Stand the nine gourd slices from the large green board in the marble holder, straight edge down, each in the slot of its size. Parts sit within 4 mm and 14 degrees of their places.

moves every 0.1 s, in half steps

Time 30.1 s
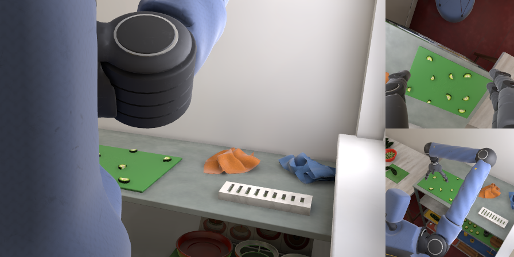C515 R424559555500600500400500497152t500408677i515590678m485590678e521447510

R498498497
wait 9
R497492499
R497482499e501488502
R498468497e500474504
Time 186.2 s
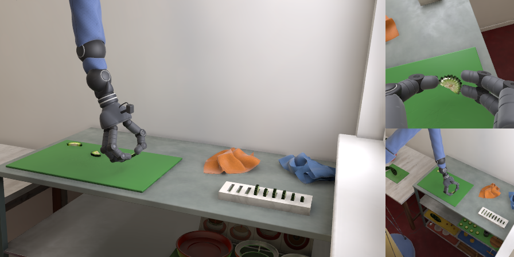C515 R460614571544588482442512420039t500469658i515529660m485532660e406429595

R557494478486490483500
R557496478486490483500
R557494478486490483500
R557494478487490484500
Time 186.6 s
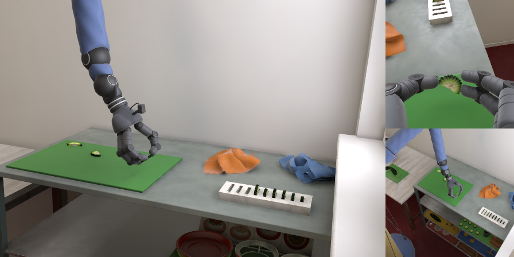C515 R472613567555580477449510415039t500469658i515529660m485532660e406436600

R557494478486490485500
R558496475485492484500e506554520
R559496476485492484500e506558520
R557496478486492483500e522554508
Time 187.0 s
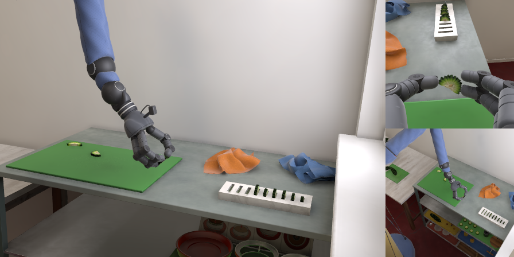C515 R485613562565571472456506411039t500469658i515529660m485532660e406445604

R556496476486492483500e549546483
R558498475485492484500e552546478
R558498475486492485500e551550476
R558498475485494484500m500496500e553552475
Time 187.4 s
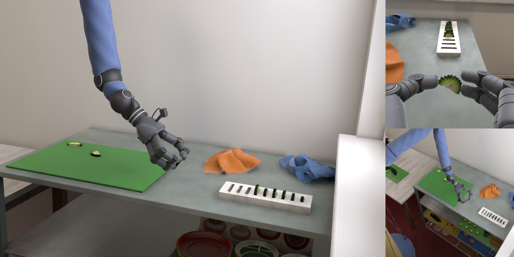C515 R498612558574560469461501408039t500469658i515529660m485532660e415453601

R559498476485494484500e554556473
R559500476485494484500i500499500m500496499e560556464
R559500474485494484500t500503500e559560462
R561500473485494484500e552564466
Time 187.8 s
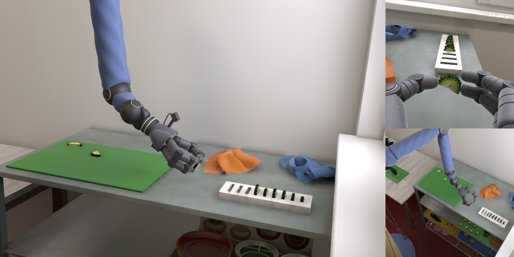C515 R511612554581548466464494407038t500469659i515528660m485531661e425462595

R561500473485496484500e553564461
R559502474486496485500e560566449
R561504473487496484500
R563504472487496484500
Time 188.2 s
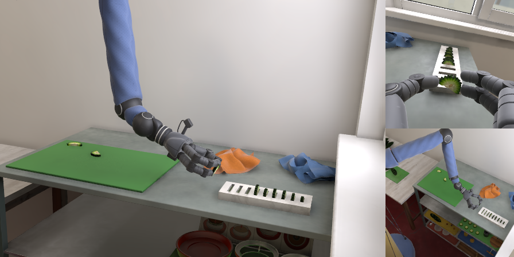C515 R525613548586536464466488407038t500469659i515528660m485531661e435474587

R563504472487496484500
R559506474491498487500
R553508475495498489500
R546508480496498491500
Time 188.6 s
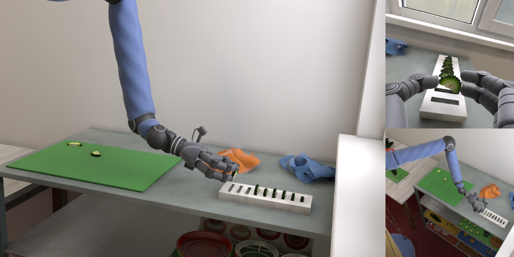C515 R538615544589525462465485408038t500469659i515528660m485531661e442485580

R539508480497498492500
R531508485t500502499
R521506489
R510502493
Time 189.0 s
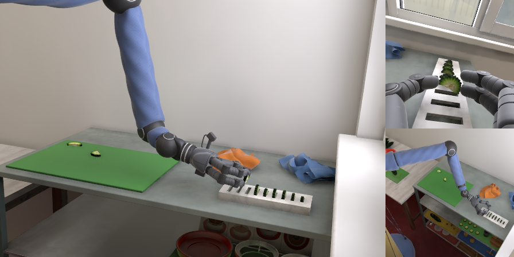C515 R545617541590521462465485408038t500469659i515528660m485531660e446490575

Rt500501499
hold
hold
hold
R502504496e515516479
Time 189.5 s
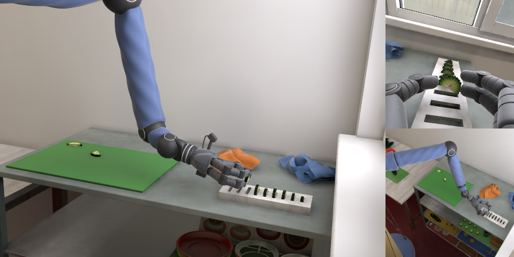C515 R545617541590521463465485407038t500469659i515528660m485531660e446490575

R504512495498498501500
R506514494
R505514492500496500500
R504508495
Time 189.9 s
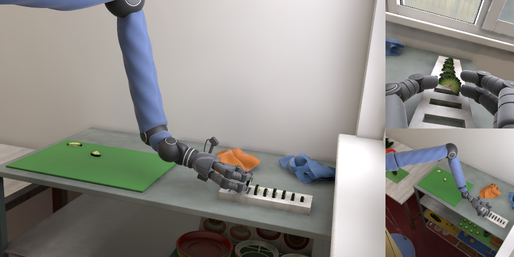C515 R547620540591521464467484407038t500469659i515528660m485531660e448493572

R502504496
R503502498
hold
R501500497
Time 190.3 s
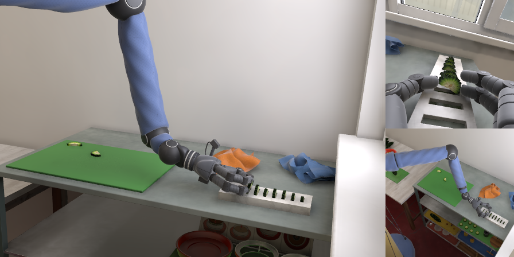C515 R548621540591521464467484407038t500469659i515528660m485531660e449494571

R499502498
hold
R496502498
R494500499
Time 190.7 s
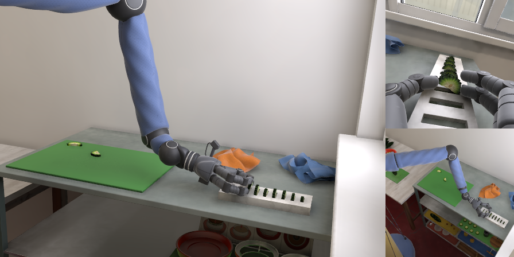C515 R548622540591521464467484407038t500469659i515528660m485531660e449495570

R493500500
hold
Rm500498500
R496498498t500501500m500499500
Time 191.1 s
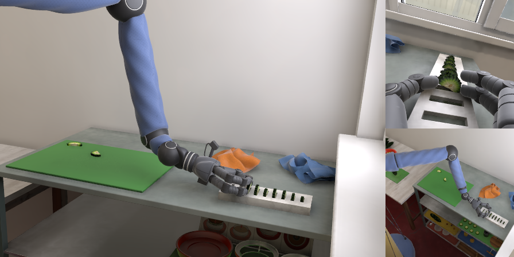C515 R547622540591521465468484407038t500469659i515528660m485531660e449495570

R494498499t500499500i500501500m500501500
Rt500497500i500503500m500502500
hold
hold
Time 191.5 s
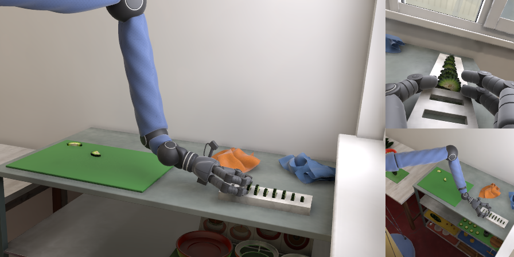C515 R547622540591521465468484407042t500466659i515530660m485532661e449495570

Rt500497500i500503500m500504501
R494494499t500497501i500503500m500505502
R493492500m500505503
Rm500504502
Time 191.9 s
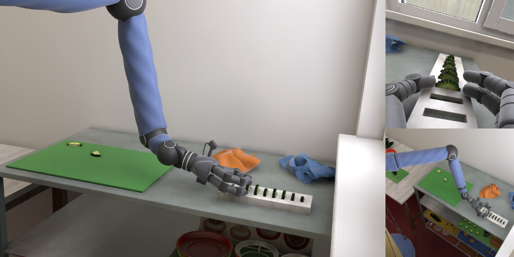C515 R546622540591522465468484407049t500463659i515533660m485536663e449495570

Ri500502501m500499499
Rm500498498
Rm500498498
hold
R497490499
R496482500t500499503i500504507m500504506
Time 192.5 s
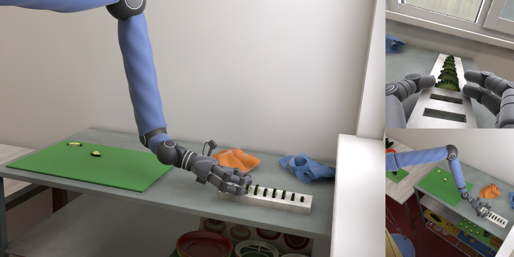C515 R546622540591521464467484407049t500463660i515535661m485535661e449494571

R486470504501500502500t500496506
R476464511502500506500t500497505i500503504
R460462523508500516500i500501501e468428542
R447464532513502527500e456402550
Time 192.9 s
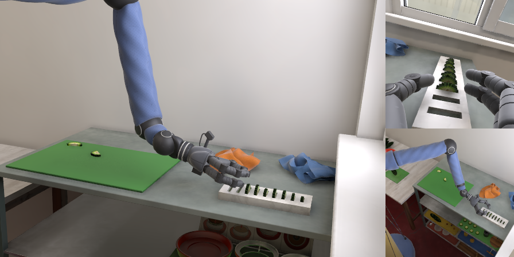C515 R542616543590526466469484406057t500460666i515539667m485540667e444485578

R435464540523506535500e442372554
R432464542529508538500
R430476538533512540500
R430480543536514541500
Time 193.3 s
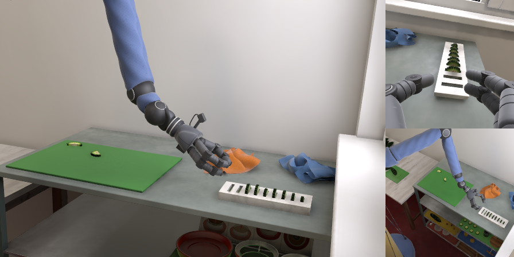C515 R527611551579554470467494406057t500460666i515539667m485539667e431458587

R429484546539520542500
R429486546540524541500
R428486547539526539500
R428490547537528538500
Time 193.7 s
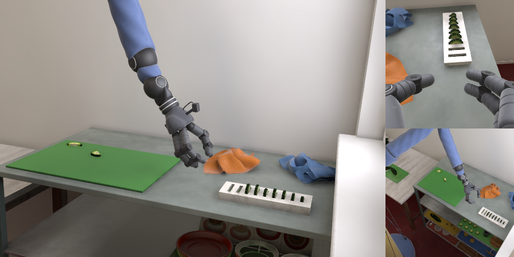C515 R512609561556580478453509412057t500460666i515539667m485539667e424436584

R426492548534532538500
R428494547533534536500
R427496549532538534500
R426498548528538532500
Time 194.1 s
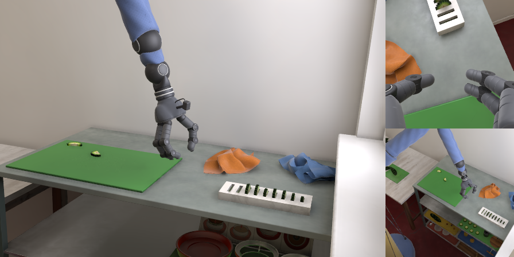C515 R496609571531594488430514430057t500460666i515539667m485539667e426425573

R424498552525542531500
R423500550521542529500e528496458
R419502552516544525500
R418504550511546521500
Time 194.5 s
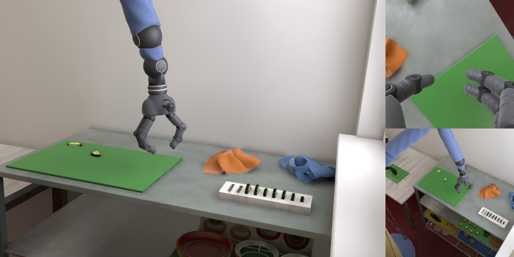C515 R479609582510599496410507456057t500460666i515539667m485539667e430421564

R416506554509548518500
R416506554508548512500
R415506553503548505500
R413508554501548502500
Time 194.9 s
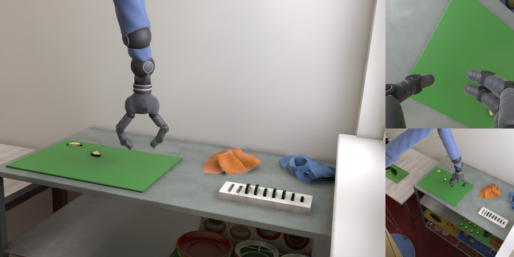C515 R461611593501600500400501490057t500460666i515539667m485539667e434421559

R413510554501548502500
R416510554501548502500e514534510
R415512553498548501500
R414514551498548501500
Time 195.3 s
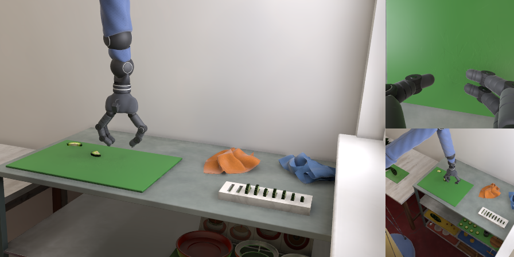C515 R443614605500600500403500526057t500460666i515539667m485539667e436426560

R417516551500546500500
R423518547500542500500
R430520543500536500500
R442520535500528500500
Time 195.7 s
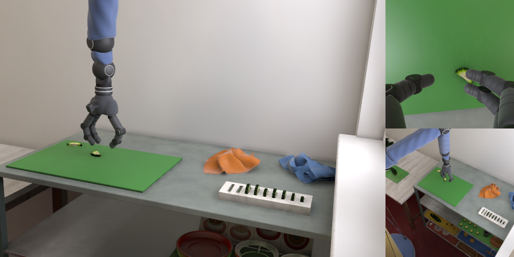C515 R427619615500600500416500554057t500460666i515539667m485539667e440436562

R455520527500518500500
R470522517502508499500
R483516506503502501500
R493506500
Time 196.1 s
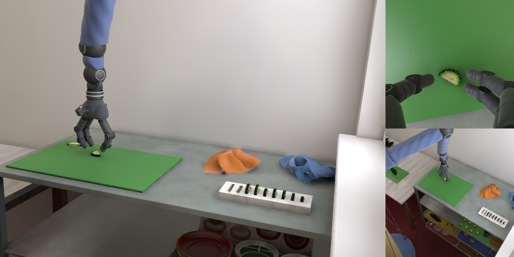C515 R420624620500600500421500561057t500460666i515539667m485539667e442444565

R499498498500500500500
hold
hold
R498506497500502500500t500502499i500499500m500499500
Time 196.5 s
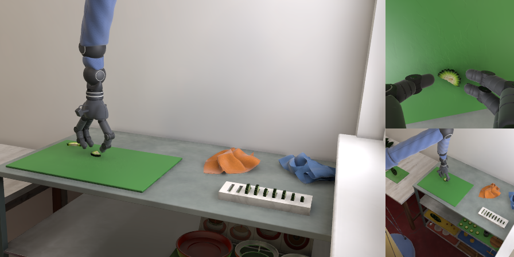C515 R420624620500600500421500562057t500460666i515539667m485539667e442444565

R498514497500506500500t500504498i500497499m500497499
R499518498500506500500t500501499i500499500m500499500
R499514498500506500500t500502499i500498499m500498499
R498512497t500504499i500497499m500497499
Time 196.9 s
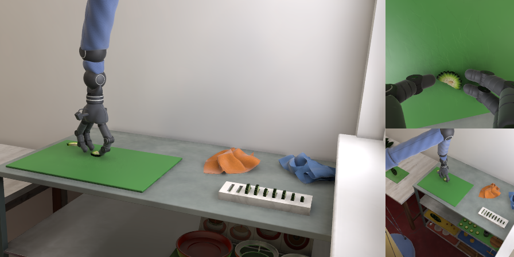C515 R420628620500600499424500565053t500462664i515537667m485538667e443448566

R498510497m500496499
Rt500497500i500501499m500501499
hold
hold
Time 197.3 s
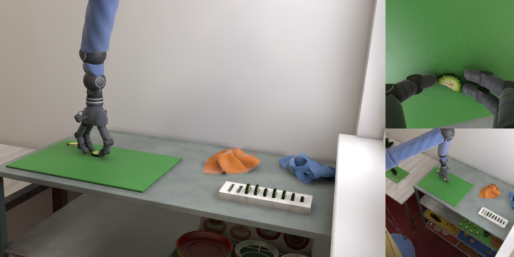C515 R419629620500600500424500565052t500462663i515536665m485537665e444449566

R499500498
R499502498
Rt500499501
Ri500501500
Rm500501500
Rt500498501
Rt500500499i500499498m500499498
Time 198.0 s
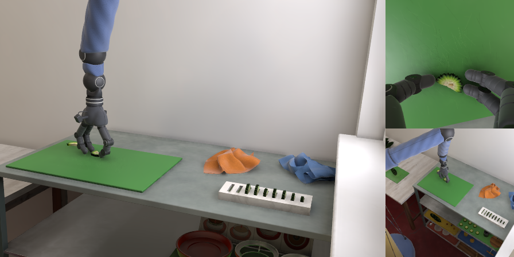C515 R419629620500600499424501565054t500461663i515537665m485537665e444450566

R499504498503498501500t500502500i500499500m500499500
R499504498t500504499i500497499m500497499
R499506498t500506499i500496499m500496499
R499508498
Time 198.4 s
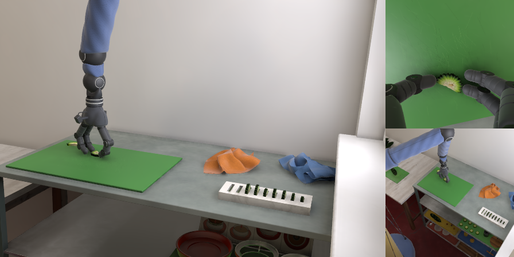C515 R419630620500600500424500564048t500465661i515535663m485535663e444450566

Rt500502500
Rt500500501i500499500m500499500
Rt500501500
Rt500501499i500500499m500499499
